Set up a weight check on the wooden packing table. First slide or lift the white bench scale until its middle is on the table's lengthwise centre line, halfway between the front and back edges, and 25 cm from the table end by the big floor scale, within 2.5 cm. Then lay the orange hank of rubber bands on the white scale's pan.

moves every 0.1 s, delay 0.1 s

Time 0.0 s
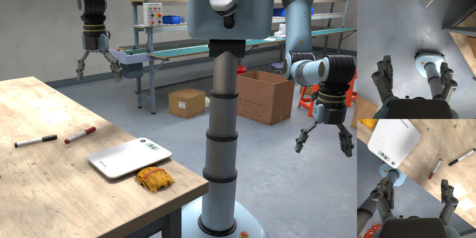C521 R438562487500600499401500510104e419444536 L598600437500600499400500509104e605557515

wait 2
R499500501
R497500501
R495501502499500500500
R493502503 L500499501
R492503504498500500500
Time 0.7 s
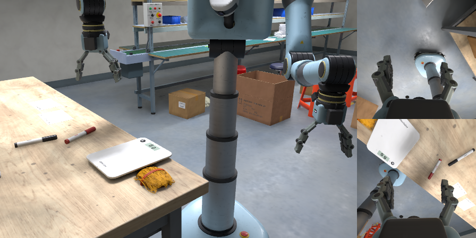C521 R436562488500600499400500510104e416447539 L598600437500600499400500509104e605557515

R490504504498501500500
R489505504498501500500
R487507505498501501500
R486508505497501501500
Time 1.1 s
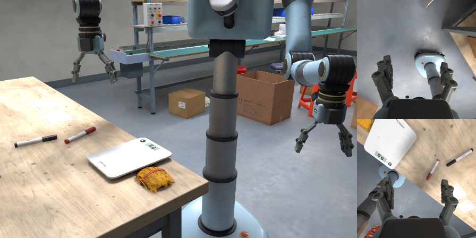C521 R432564490500600496401500511104e411454547 L598600437500600499400500509104e605557515

R486510506497501501500
R486512507497502501500
R487514506496502501500
R489516506496503502500
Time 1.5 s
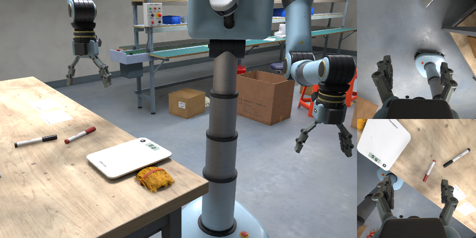C521 R427568492499600492401500513104e405469560 L598600437500600499400500509104e605557515

R490518505496503502500
R492520505496504502500e498552530
R494522504496505502500e502562532
R497524504496506502500
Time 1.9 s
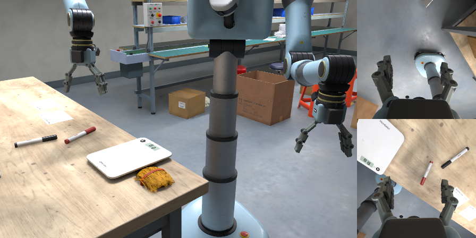C521 R423576494497599487402499518104e404489572 L598600437500600499400500509104e605557515

R500525502496507502500
R505526501497507502500
R510526499497508502500
R514526499497508502500
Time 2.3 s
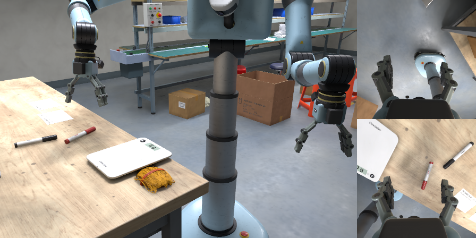C521 R423587495493598483404498527104e411515580 L598600437500600499400500509104e605557515

R518525497498509502500
R522524496499509501500
R526522495499510500500
R530520495500510500500
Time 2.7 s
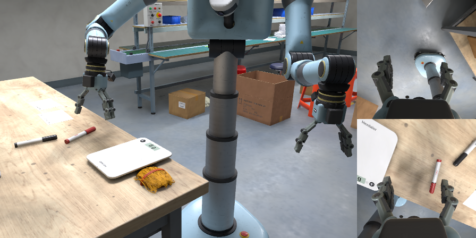C521 R432598493489598482408497540104e427539582 L598600437500600499400500509104e605557515

R533518494501510499500
R537515493502509498500
R539511493502509498500
R541508492502509498500
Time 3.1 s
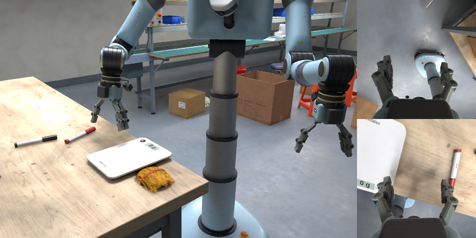C521 R445604490489598485414498550104e448557578 L598600437500600499400501509104e605557515

R541505493503509497500
R541503493503508497500
R540500493503507497500
R540498494504506496500
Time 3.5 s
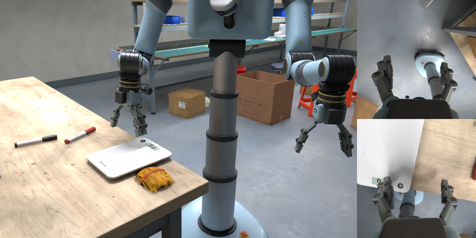C521 R463606487492599491421499561104e470566571 L598600437500600499400501509104e605557515

R538495495504506496500
R535494496503505496500
R532494497503505497500
R528493497503504497500
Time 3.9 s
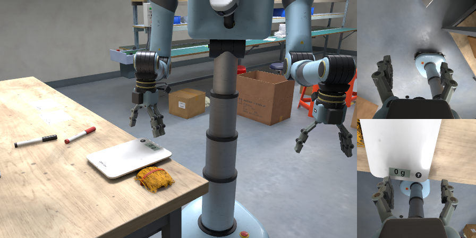C521 R476604485496600495425500566104e487568564 L598600437500600499400501509104e605557515

R524493497503503497500
R520494498503502498500
R516495499502502498500
R511496500
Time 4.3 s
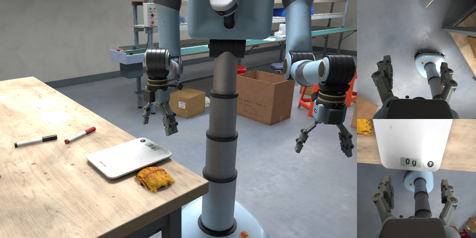C521 R486602484499600500428500570104e496567560 L598600437500600499400501509104e605557515

R505498500
R502499500
hold
hold
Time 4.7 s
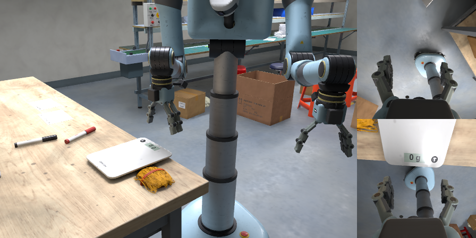C521 R488601484500600500429500570104e498567560 L598600437500600499400500509104e605557515

R500501501
R500504501
R501510501
R502519501
R503527501
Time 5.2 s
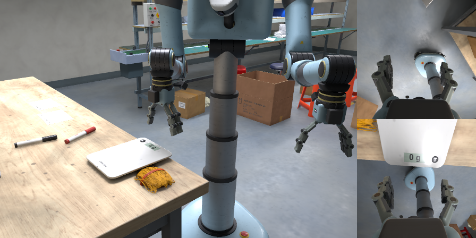C521 R488604484500600500429500570104e498567561 L598600437500600499400500509104e605557515

R502529500
R500525499
R495516496
R491508493
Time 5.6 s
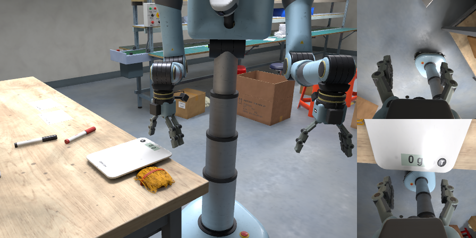C521 R488615484500600500429500570104e497567562 L598600437500600499400500509104e605557515

R487502490
R484500488
R480499485
R476500482
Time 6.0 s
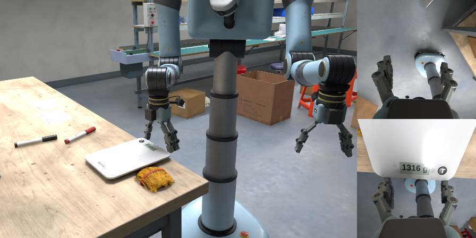C521 R482616479500600500429500570104e490567558 L598600437500600499400500509104e605557515

R474500480
R473499479
R473499479
R474499480
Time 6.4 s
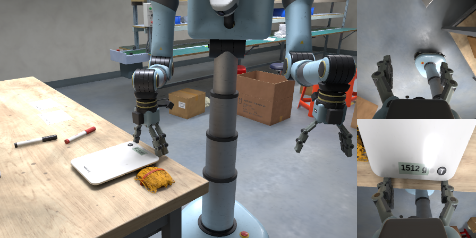C521 R474616473500600500429500570104e480565551 L598600437500600499400500509104e605557515

R473499480
R473499480
R474500479
R474500480
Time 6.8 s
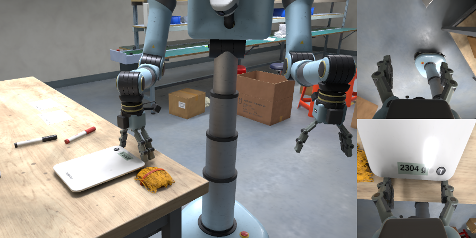C521 R463616465500600500428500570104e472562543 L598600437500600499400500509104e605557515

R474499480
R474499480
R474500480
R474500480
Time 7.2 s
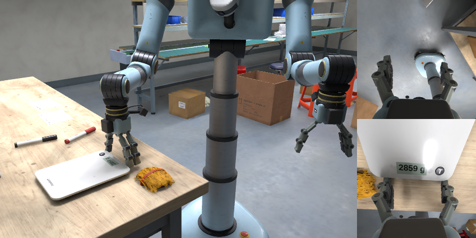C521 R454616458500600500429500570104e466558535 L598600437500600499400500509104e605557515

R474499481
R475499482
R480500485
R487500490
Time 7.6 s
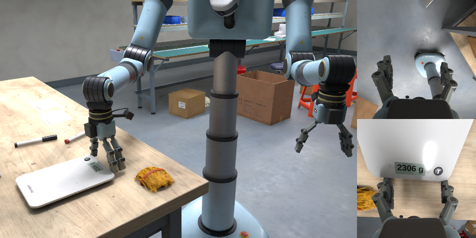C521 R444616450500600500429500570104e462552527 L598600437500600499400500509104e605557515

R494499495
hold
hold
hold
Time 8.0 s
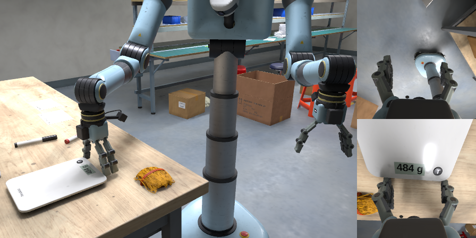C521 R441616448500600500429500570104e462551525 L598600437500600499400500509104e605557515

hold
R503496502
R506489504
R508477504
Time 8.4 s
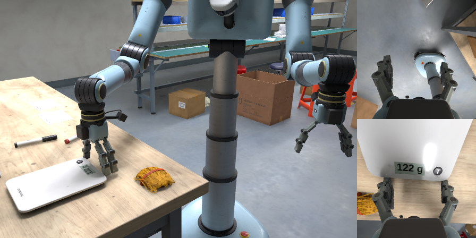C521 R442615449500600500429500570104e462552527 L598600437500600499400500509104e605557515

R509468502500499500500
R515471497498489500500
R522482492496478500500
R528494488494471500500
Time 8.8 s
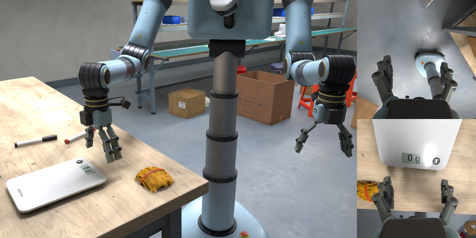C521 R447605449500600497422501563104e463553528 L598600437500600499400500509104e605557515

R530499485494469500500
R532501484493468501500
R532500484493468501500
R532500485493468501500
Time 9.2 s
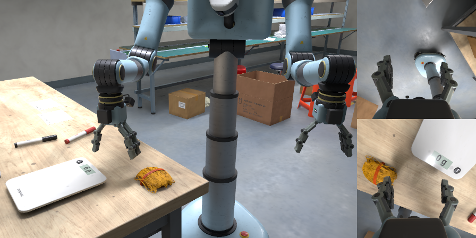C521 R459604442502599489403504524104e471555527 L598600437500600499400501509104e605557515

R532500485493468500500
R533500484493468500500
R532500485493468500500
R531500486493470500500
